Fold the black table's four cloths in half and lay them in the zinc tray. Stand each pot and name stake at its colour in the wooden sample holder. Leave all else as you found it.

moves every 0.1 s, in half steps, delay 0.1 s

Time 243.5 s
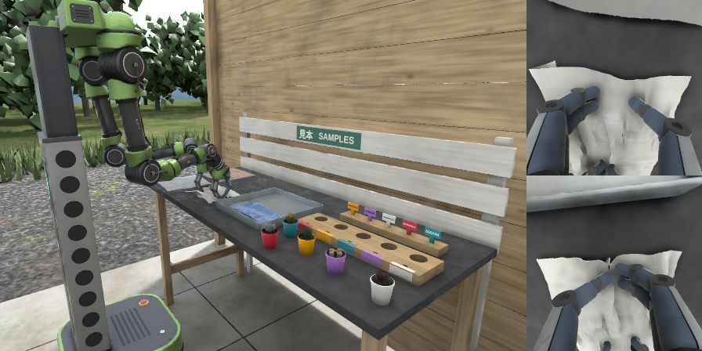C514 R451627640500600500420500440003t500490643i512510645m488511645e389576558 L426627674500600500581500559040t500529646i512472647m488471647e329575641

R499508497t500490504i500508503m500505502 Lm500498501
R499508497t500490504 Li500495502
Rt500489503i500508503m500505502
R499506497i500508503 Li500495501m500499500
Rm500503502 Lt500494500i500503501m500505500
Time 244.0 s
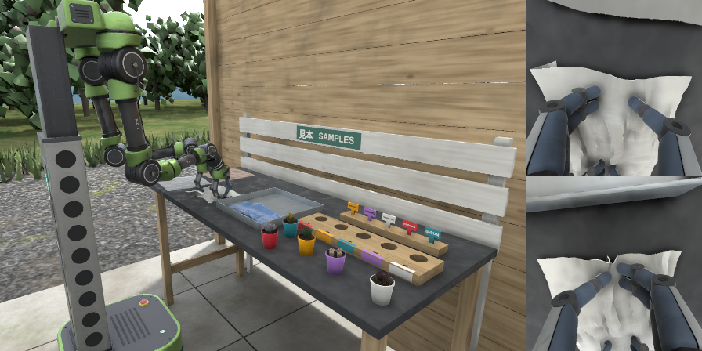C514 R451627640500600500420500440007t500488645i512512646m488513646e389576558 L426627673500600499581500559038t500528646i512473647m488472647e329575641

Rt500490503 Li500505500m500506500
Li500505500
Rt500492503 L500506500t500493498i500507498m500507498
R501510498t500497501i500502501m500501500 Lt500482493i500516495m500516495
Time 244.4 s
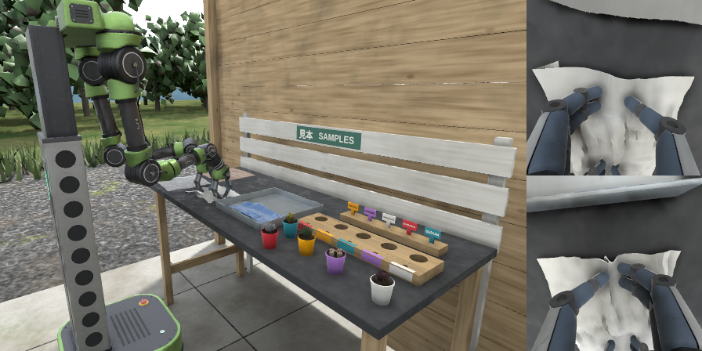C514 R451627640500600500420500440011t500485645i512513647m488513647e389576558 L426627673499600499581501559030t500522646i512476647m488475647e329575641

Rt500505498i500496499m500495498 Lt500473487i500524492m500524492
R501508498t500511496i500491497m500490497 Lt500475486i500524491m500522491
Rt500513495i500488496m500488496 L500502500t500487494i500514496m500513496
Rt500510495i500488496m500491496 L498504499t500495499i500507498m500506499
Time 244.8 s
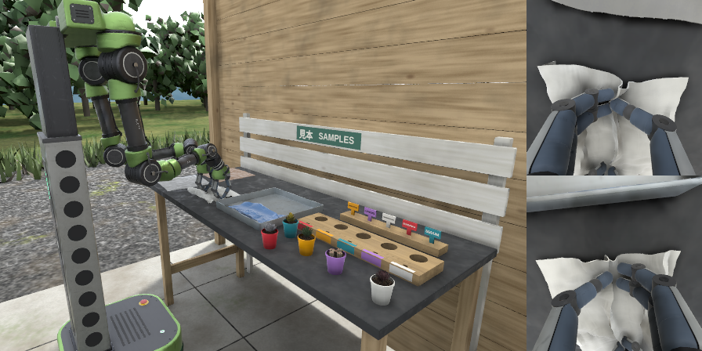C514 R451627640500600500420500440000t500492643i512512646m488507645e389576558 L426628673500600499581501559000t500503638i512491642m488491642e329575641

Rt500504498i500491497m500496498 L499506497t500500502i500502500m500502501
Rt500500501i500496500m500499500 L499510497t500502503i500500501m500500501
Rt500497502i500499501m500501501 Lt500504504i500499502m500498502
R500504500t500496502i500500501m500502501 L498508499t500505503i500498502m500497502
